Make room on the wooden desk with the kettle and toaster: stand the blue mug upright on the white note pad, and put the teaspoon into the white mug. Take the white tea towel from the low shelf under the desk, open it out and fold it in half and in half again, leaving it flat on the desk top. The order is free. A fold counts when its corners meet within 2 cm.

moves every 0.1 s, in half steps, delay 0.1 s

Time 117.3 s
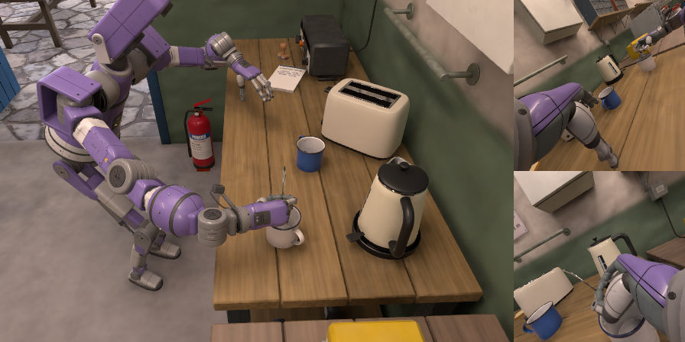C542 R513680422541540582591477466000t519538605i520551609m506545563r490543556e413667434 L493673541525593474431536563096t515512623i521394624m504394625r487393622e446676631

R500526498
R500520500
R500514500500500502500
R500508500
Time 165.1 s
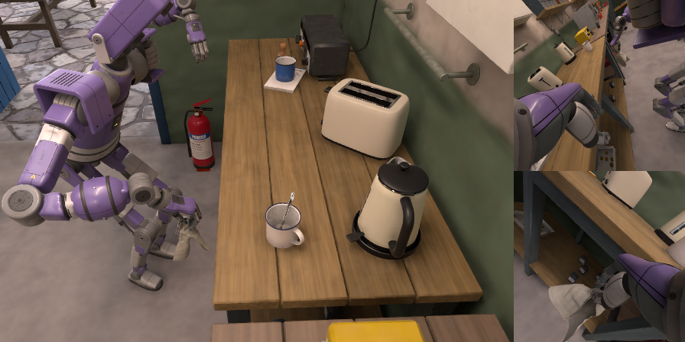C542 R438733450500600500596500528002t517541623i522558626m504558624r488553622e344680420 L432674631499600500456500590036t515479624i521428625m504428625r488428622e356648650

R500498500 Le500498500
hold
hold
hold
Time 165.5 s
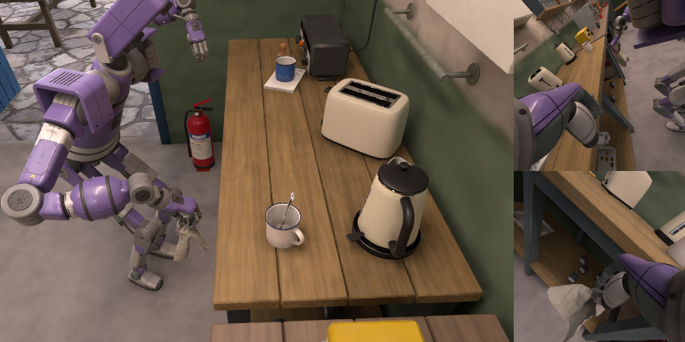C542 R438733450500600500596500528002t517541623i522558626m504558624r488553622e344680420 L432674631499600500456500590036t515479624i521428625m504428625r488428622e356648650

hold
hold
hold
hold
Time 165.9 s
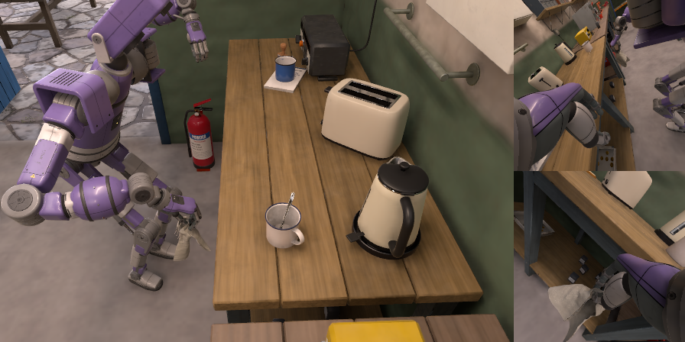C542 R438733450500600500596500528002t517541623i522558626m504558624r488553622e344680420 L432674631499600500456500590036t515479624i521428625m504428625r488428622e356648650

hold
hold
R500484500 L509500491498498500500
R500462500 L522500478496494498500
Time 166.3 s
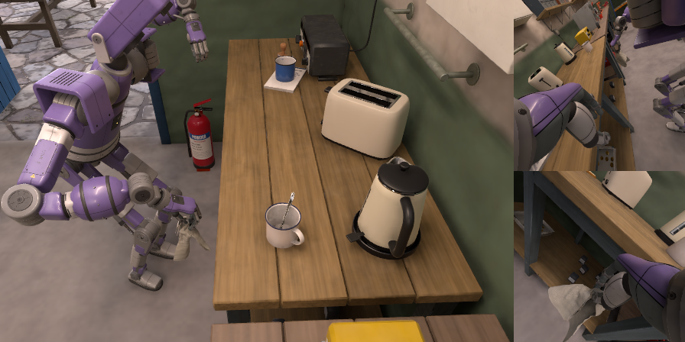C542 R438732450500600500596500528002t517541623i522558626m504558624r488553622e344679420 L432674630499600499456500590036t515479624i521428625m504428625r488428622e356648651

R500432500 L543502461494492496500
R500410498 L558504447493490493500
R502392500 L569504435489486491500
R500388500 L572504432487484491500
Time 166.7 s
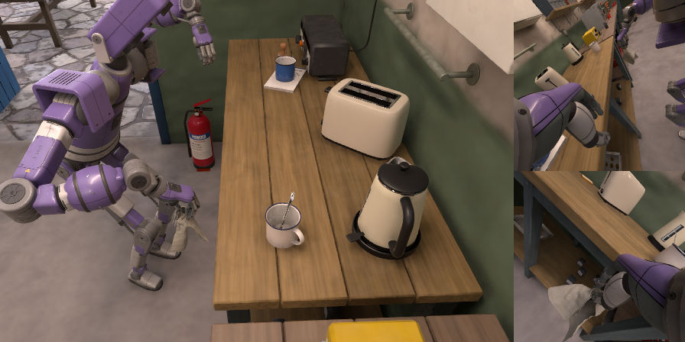C542 R438718450500600499596500528002t517541623i522558626m504558624r488553622e345673417 L442675622502600495450505587036t515479624i521428625m504428625r488428622e360647653

R500386500 L572504428487486491500
R500388500 L568502425489486491500
R502388500 L563500421489488491500
R504390498 L555498416489490489500e559496513
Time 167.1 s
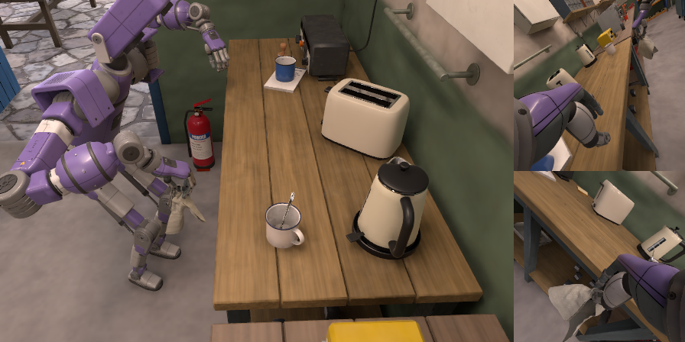C542 R438694450500600499596500528002t517541623i522558626m504558624r488553622e348664414 L456675606509599488442515580036t515479624i521428625m504428625r488428622e371646656

R514390499 L549496410489492489500e565496511
R522390500 L546496405489494491500
R534390503 L544494403491494491500
R540396503 L544494405491494491500
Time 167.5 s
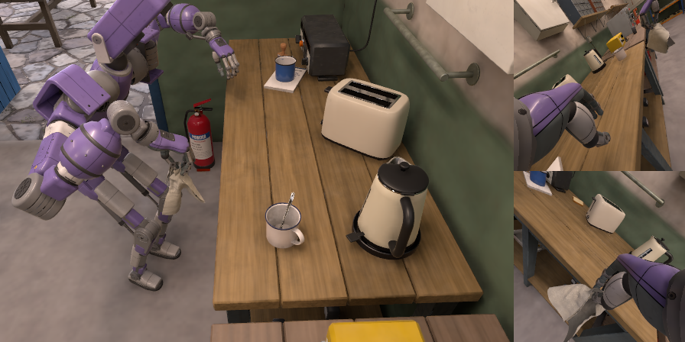C542 R442669450500600500596500528002t517541623i522558626m504558624r488553622e368665413 L468675585516597481439525575036t515479624i521428625m504428625r488428622e389643659

R547408514500498500500 L541494409491494491500
R554426528500496498500e591458515 L537496417491494491500
R566448549502494496500e585462521 L529496434493496493500
R575468564502492494500 L517496457494498496500
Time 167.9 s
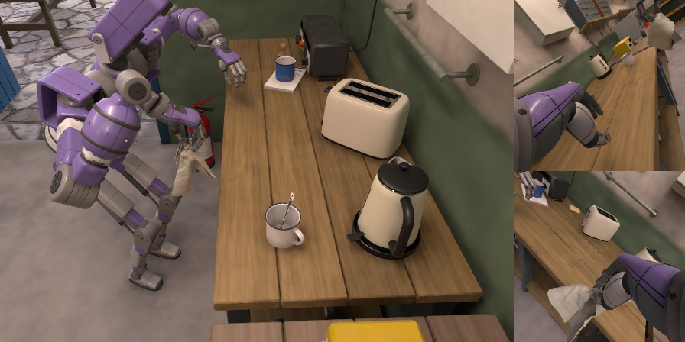C542 R453653456500600501595500531002t517541623i522558626m504558624r488553622e388658417 L475674568521595476438532571036t515479624i521428625m504428625r488428622e407644658

R578482575503490492500 L510498481
R578486576503490492500 L502500494498498498500
R578488576503490492500
R578488575503490492500 L500498500
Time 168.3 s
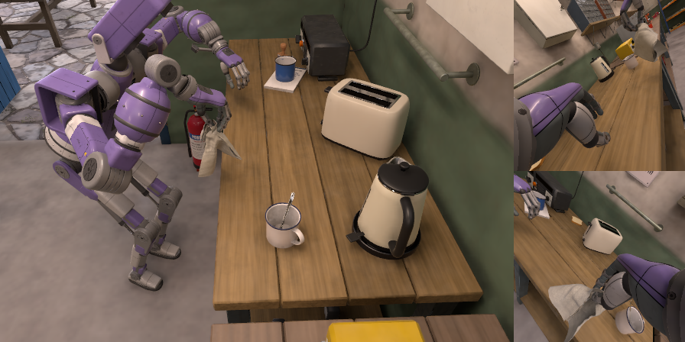C542 R470650471504600502592495538002t517541623i522558626m504558624r488553622e407655426 L476673565523594475437534570036t515479624i521428625m504428625r488428622e410644657

R576488572503490492500
R573488570503490492500
R554490552502494494500
R535494535502496496500
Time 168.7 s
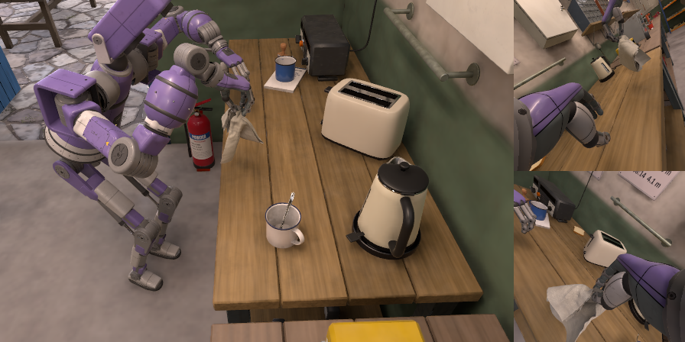C542 R484648484508600504590491543002t517541623i522558626m504558624r488553622e417653434 L476673565523594475437534570036t515479624i521428625m504428625r488428622e410644657

R519498516
hold
hold
hold
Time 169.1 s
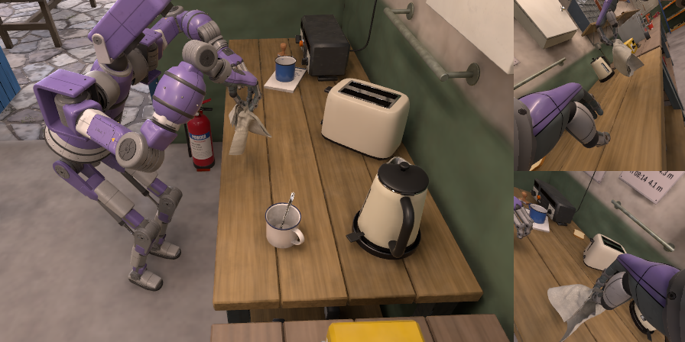C542 R487647487509600505589490544002t517541623i522558626m504558624r488553622e421652438 L476673565523594475437534570036t515479624i521428625m504428625r488428622e410644657

hold
hold
hold
hold
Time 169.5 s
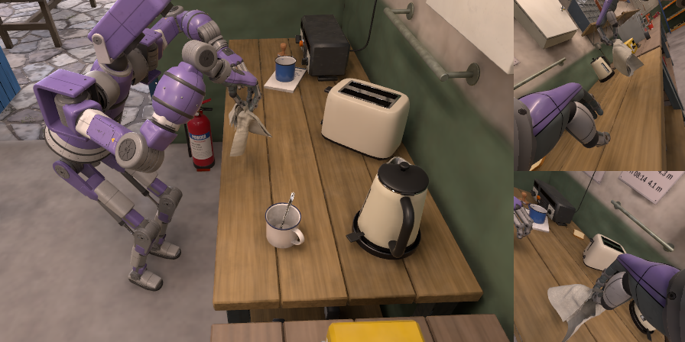C542 R487647487509599505589490544002t517541623i522558626m504558624r488553622e420652438 L476673565523594475437534570036t515479624i521428625m504428625r488428622e410644657

hold
hold
hold
hold
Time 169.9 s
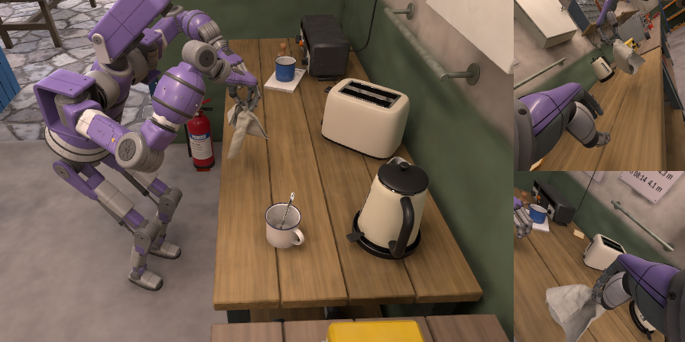C542 R487647487509599505589490544002t517541623i522558626m504558624r488553622e420652438 L476673565523594475437534570036t515479624i521428625m504428625r488428622e410644657

hold
hold
hold
hold
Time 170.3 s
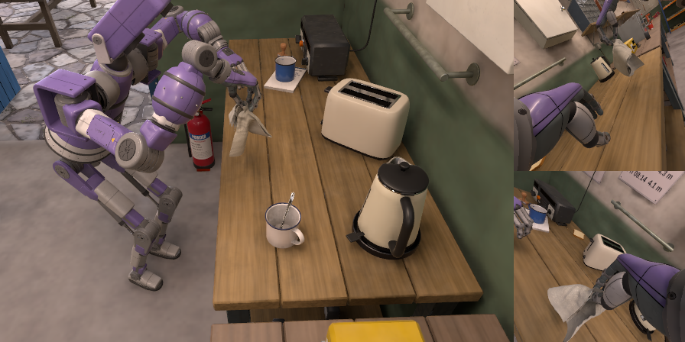C542 R487647487509599505589490544002t517541623i522558626m504558624r488553622e420652438 L476673565523594475437534570036t515479624i521428625m504428625r488428622e410644657

hold
hold
hold
hold
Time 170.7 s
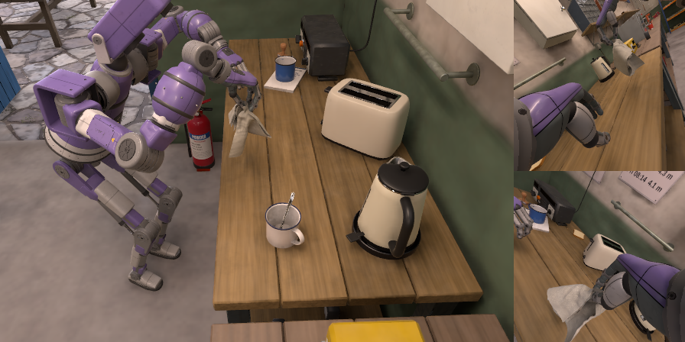C542 R487647487509599505589490544002t517541623i522558626m504558624r488553622e420652438 L476673565523594475437534570036t515479624i521428625m504428625r488428622e410644657

R507502513500502500500
R514504527500506500500
R526508550502514500500
R537510569504518500500
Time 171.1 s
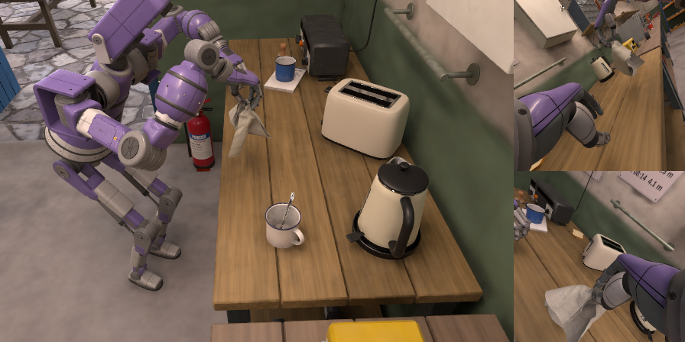C542 R489648491509599505591490541002t517541623i522558626m504558624r488553622e422652440 L476673565523594475437534570036t515479624i521428625m504428625r488428622e410644657

R544514582504520500500
R545516584504522500500
R547516586504524498500
R547514586504524498500
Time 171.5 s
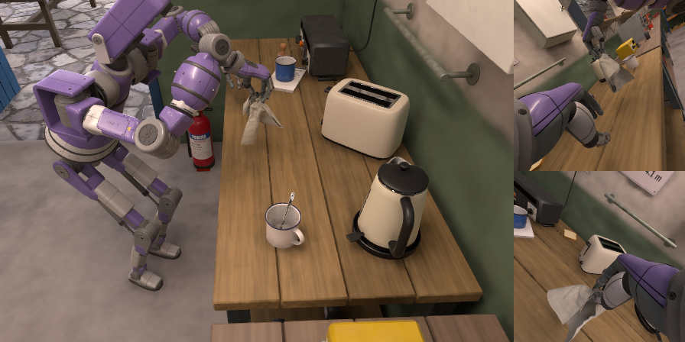C542 R499651510509599507596490525002t517541623i522558626m504558624r488553622e432650455 L476673565523594475438534570036t515479624i521428625m504428625r488428622e410644657

R547514588502524498500e530480575
R545514586502522500500
R545514584504522500500e522472580
R543516584504522498500e516458578
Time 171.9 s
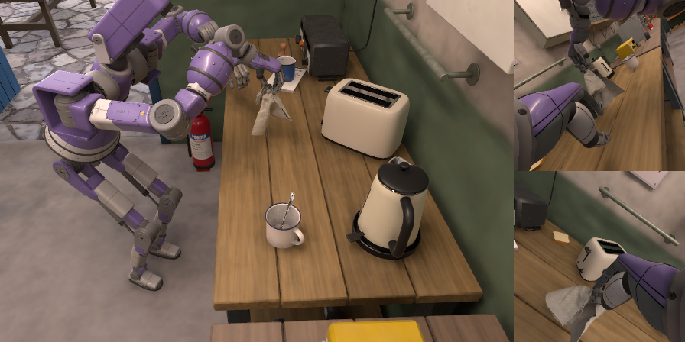C542 R508654525510599507599490510002t516541623i522558626m504558624r488553622e436647467 L476673565523594475437534570036t515479624i521428625m504428625r488428622e410644657

R542518576504522498500e508452571
R537518561504518498500e503456562 Le500500500
R526526530504512498500e502476530 L500502500
R514534501502508498500e498494494
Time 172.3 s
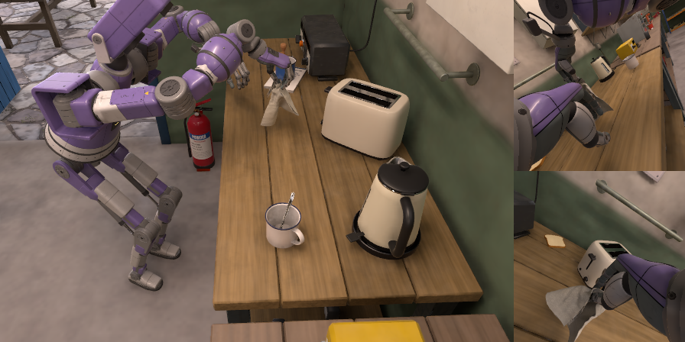C542 R516658540511599508599490496002t516541623i522558626m504558624r488553622e439638483 L476673565523594475437534570036t515479624i521428625m504428625r488428622e410644657

R504540472504502498500e497500458
R497544458506500498500e493518437
R496546448510498497500
R494548445510498497500
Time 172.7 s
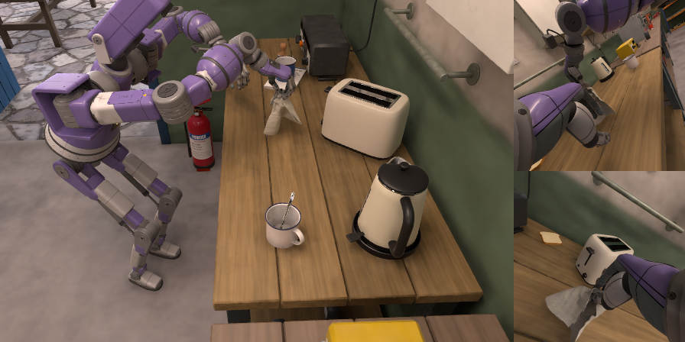C542 R517668533513598512599488494002t516541623i522558626m504558624r488553622e438641473 L476673565523594475437534570036t515479624i521428625m504428625r488428622e410645657

R495546443512498497500
R492544445510500499500
R488544445510500499500
R482542446510498501500
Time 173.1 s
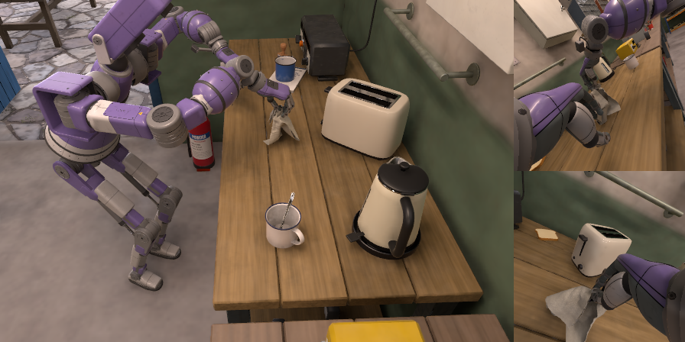C542 R515677522515597519599486493002t516541623i522558626m504558624r488553622e434650459 L476673565523594475438534570036t515479624i521428625m504428625r488428622e410645657

R476540444510498503500
R472538444510498503500
R470538443510500503500e461528441
R468538445512500505500e456526442
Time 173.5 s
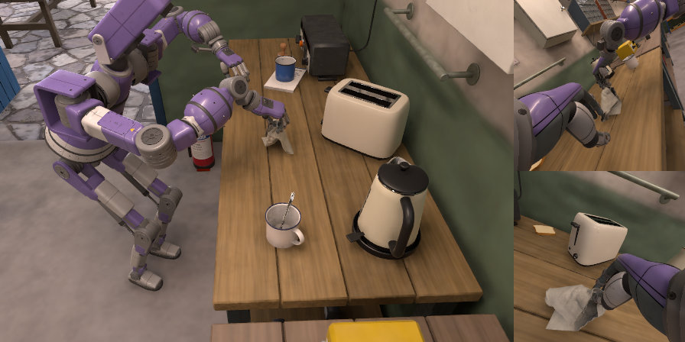C542 R510684512513596526599488494002t516541623i522558626m504558624r488553622e428656450 L476673565523594475438534570036t515479624i521428625m504428625r488428622e410645657

R468536445510498505500e456524446
R470536447510498505500e454528450
R472536448510500503500e454526454
R474534452510500503500e457520460
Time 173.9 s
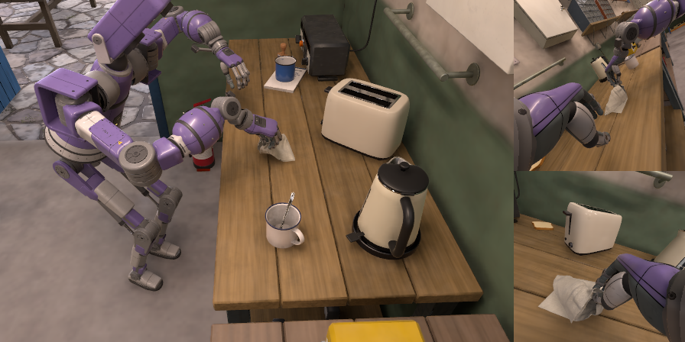C542 R503692500511594534599491493002t516541623i522558626m504558624r488553622e417662436 L476673565523594475438534570036t515479624i521428625m504428625r488428622e410644657

R479526462506498502500
R486516475504498502500
hold
hold
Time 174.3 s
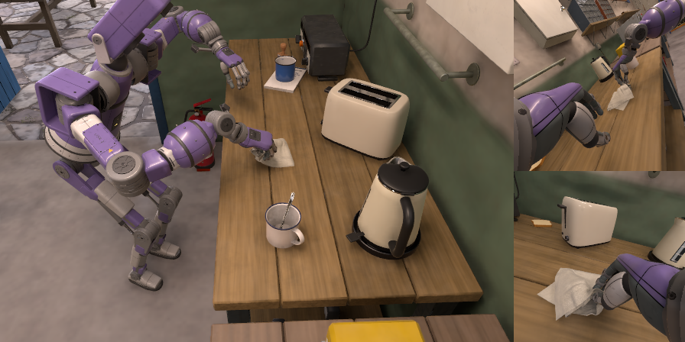C542 R500696494509592537600493494002t516541623i522557626m504558624r488553622e412665432 L476673565523594475438534570036t515479624i521428625m504428625r488428622e410644657

R500500500
hold
R500502498
R498504498496500500500
R496508496490498501500
R493512491480496500500
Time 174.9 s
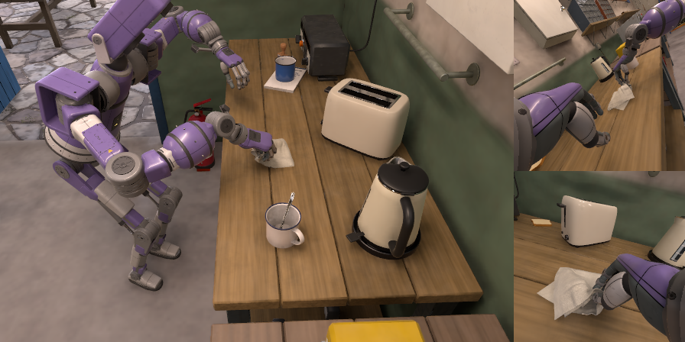C542 R499697494509593535600493494002t516541623i522557626m504558624r488553622e412664432 L476673565523594475438534570036t515479624i521428625m504428625r488428622e410644657

R491518487472494502500
R489522487468492501500
R487524487468492501500
R487522489470492502500t501509496i499493497m501499499r500504500
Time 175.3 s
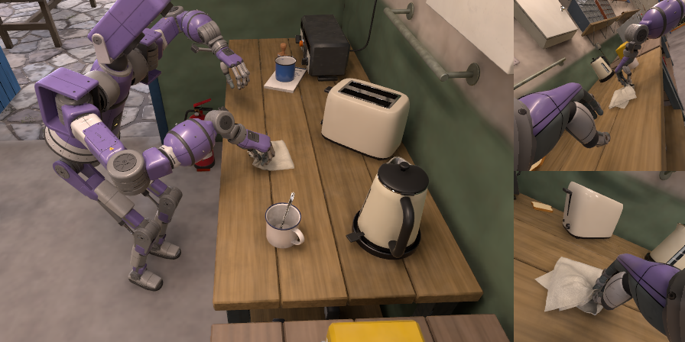C542 R497701490507598516600493500002t516541623i522557626m504558624r488553622e413663432 L476673565523594475438534570036t515479624i521428625m504428625r488428622e410644657

R489520489474494502500t500493500i499505499m500508500r500511500
R494512494482496501500t499481502i499514500m500513501r500515500
R496506496492498501500t499479502i500516500m500513501r500511500
Rr500510500
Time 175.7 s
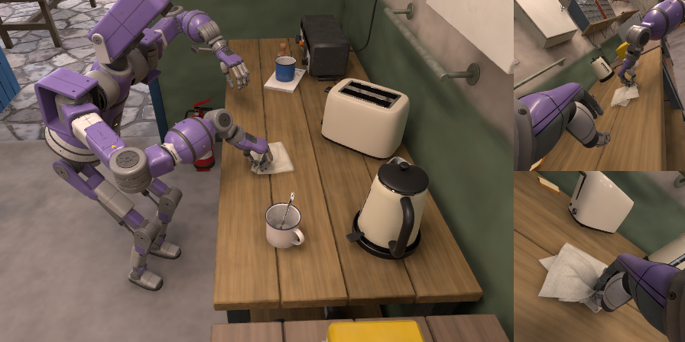C542 R495705488506600501600494505013t516536623i521562625m504565625r488562622e414662433 L476673565523594475438534570036t515479624i521428625m504428625r488428622e410644657

Rt500494500i500504500m500503500r500506500
hold
hold
hold
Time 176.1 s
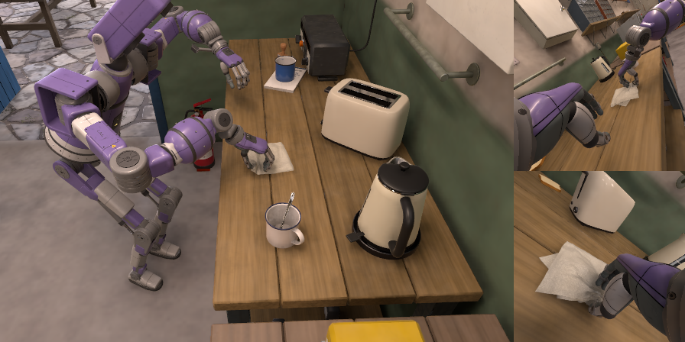C542 R495705488505600501600495505037t515521624i521573625m504573625r488573622e414662433 L476673565523594475438534570036t515479624i521428625m504428625r488428622e410644657

R500498500
R500490500
R500478502
R500462502e506474500
R500452506500502500500
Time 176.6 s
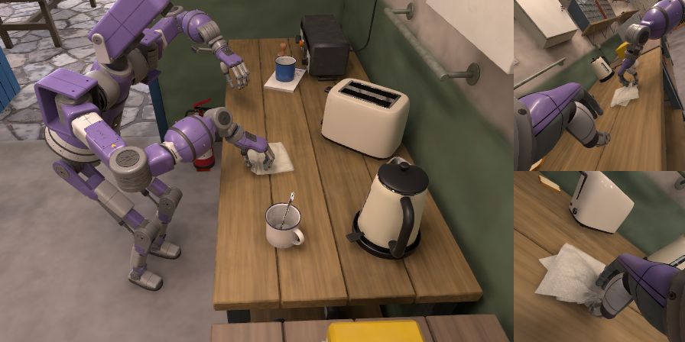C542 R495703488505600501600495505037t515521624i521573625m504573625r488573622e414661433 L476673565523594475438534570036t515479624i521428625m504428625r488428622e410644657

R497452518500508500500
R493462532500516500500
R490474543500522500500
R490484549500524502500
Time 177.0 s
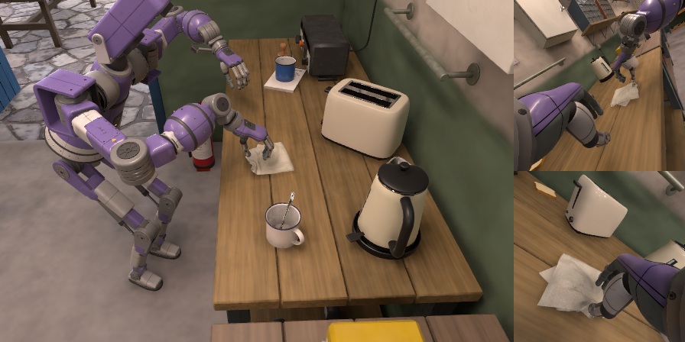C542 R495693491505600500600495500037t515521624i521573625m504573625r488573622e417656435 L476673565523594475438534570036t515479624i521428625m504428625r488428622e410645657

R490490543500520502500
R494494530500514502500
R497498514
R500500504500502500500
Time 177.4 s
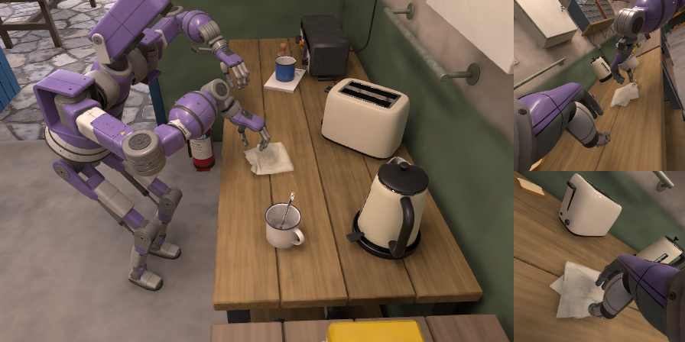C542 R493691499504600500599496485037t515521624i521573625m504573625r488573622e423654441 L476673565523594475438534570036t515479624i521428625m504428625r488428622e410645657

R500500500
hold
R500502500
R500506504500506500500
R500512506498512500500
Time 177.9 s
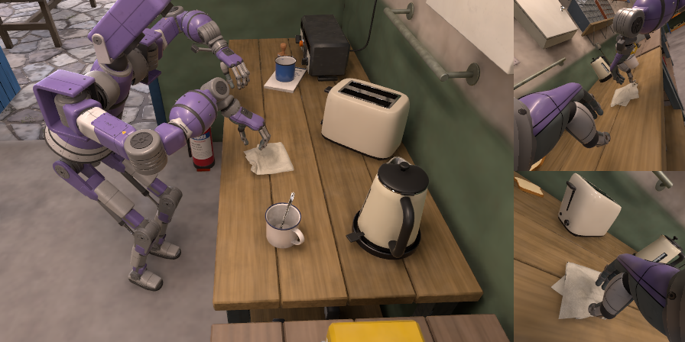C542 R493691500504600500599496484037t515521624i521573625m504573625r488573622e424655442 L476673565523594475437534570036t515479624i521428625m504428625r488428622e410645657

R501522514498522500500
R503530518500530498500e520508530
R503534518500532498500
R501534516498530498500
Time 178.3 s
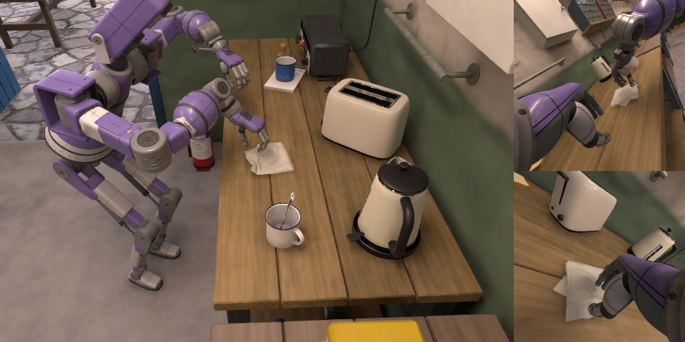C542 R493696503505600498594495467037t515521624i521573625m504573625r488573622e428656448 L476673565523594475438534570036t515479624i521428625m504428625r488428622e410645657

R499532514498524500500
R501526508500514500500
R500518504500506500500
R500512500
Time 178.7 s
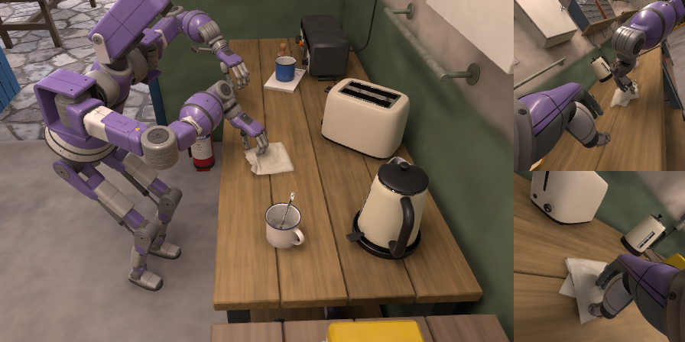C542 R493702505505600497589494454037t515521624i521573625m504573625r488573622e430660453 L476673565523594475438534570036t515479624i521428625m504428625r488428622e410645657

R500506500
hold
hold
R500502500
R500508500
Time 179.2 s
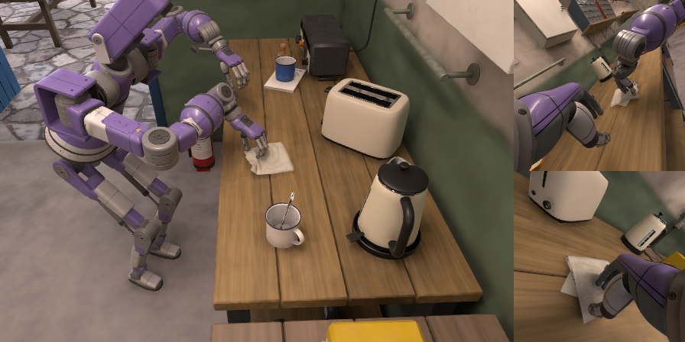C542 R493703505505600497589494454037t515521624i521573625m504573625r488573622e430660453 L476673565523594475437534570036t515479624i521428625m504428625r488428622e410645657

R500510500
R500512500
R500510500
R500512500
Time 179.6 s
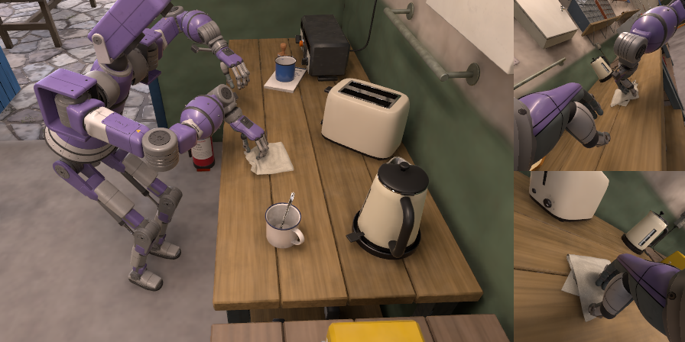C542 R493705505505600497589494454037t515521624i521573625m504573625r488573622e430661453 L476673565523594475438534570036t515479624i521428625m504428625r488428622e410645657

R500510500
R500512500
R500500500
Rt500501500
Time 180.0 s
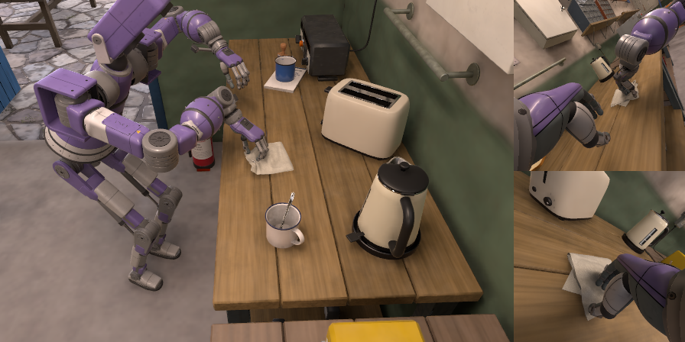C542 R493706505505600497588494454037t515521624i521573625m504572625r488573622e429662453 L476673565523594475438534570036t515479624i521428625m504428625r488428622e410644657

hold
hold
hold
Ri500499500
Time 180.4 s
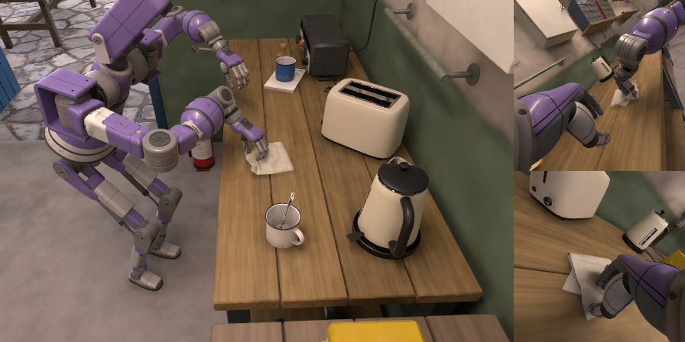C542 R493706505505600497589494454036t515522624i521573625m504572625r488573622e430662453 L476673565523594475438534570036t515479624i521428625m504428625r488428622e410645657

R500502500t500504500i500495500m500496500r500496500
hold
R500504500t500505500i500498500m500499500r500495500
R500506500t501513497i500494498m500497499r500495500
Rt502519494i500490497m500495498
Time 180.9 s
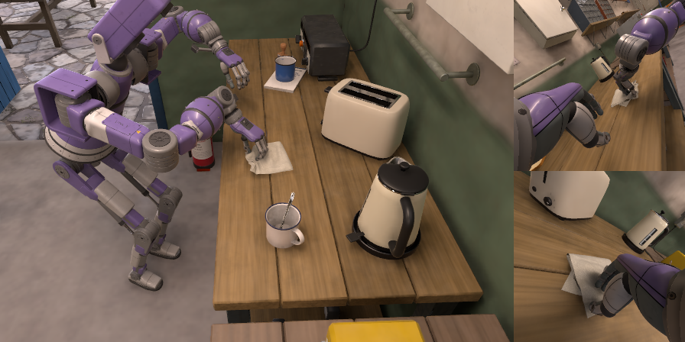C542 R493706505505600497589494454029t515525624i521569625m504569625r488569622e430662453 L476673565523594475438534570036t515479624i521428625m504428625r488428622e410645657

Rt501515496i500491498m500495499r500497500
R500504500t500506498i500495499r500498500
R500504500t499498502i500500501r500498500
Rt499495502i500501501m500500501r500498500
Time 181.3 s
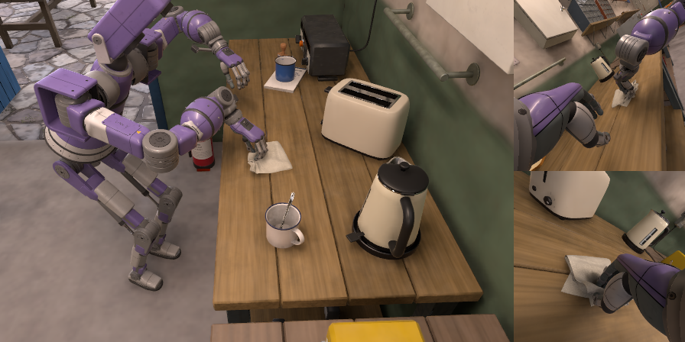C542 R493706505505600497589494454010t516539622i521561624m504565624r488563622e429662453 L476673565523594475438534570036t515479624i521428625m504428625r488428622e410645657

R500506500t499494502i500502501r500498500
Rt500495502i500502501r500497500
Rt500495502m500500501
Rt500501500i500500501m500499501
Rt501509497i500496499m500497500
Rt502516494i500493498m500494499r500499500
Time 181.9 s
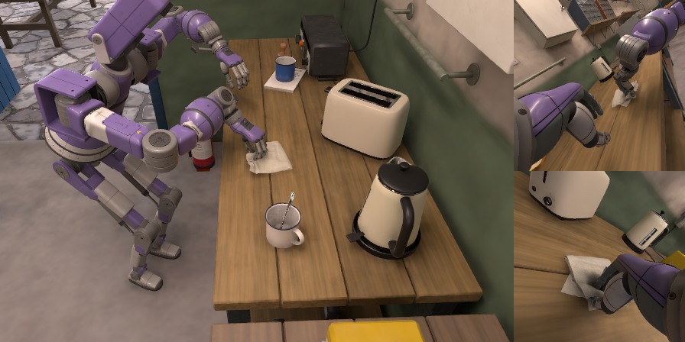C542 R493706505506600497588494454011t515536623i521560624m504564624r488560622e429662453 L476673565523594475438534570036t515479624i521428625m504428625r488428622e410645657

R498506500t502515495i500492498
Rr500499500
Rm500497499r500499500
Rt501509497i499492498m500496500r500498500
Rr500498500
Rt501510496i500491497m500496499r500498500
